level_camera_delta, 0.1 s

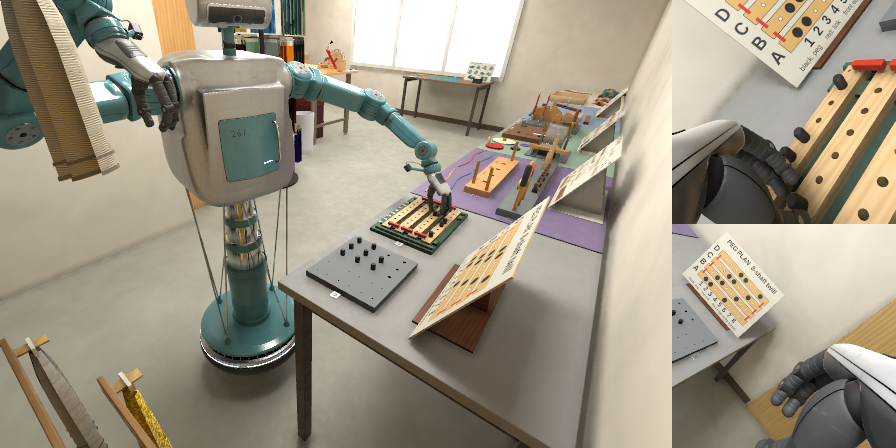R -328 163 638, 0 100 0, 88 0 -47, 33, tips 15 23 124, 24 71 125, 6 70 125. L 392 563 1092, 0 100 -1, -58 1 82, 24, tips 15 -28 124, 24 -68 126, 7 -66 126. Base. Camera 595, 2 50 86, 100 -4 0

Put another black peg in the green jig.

R500500500500500500499t500500500 L492480490500500500501t500501500i500502500m500499500 B500500500
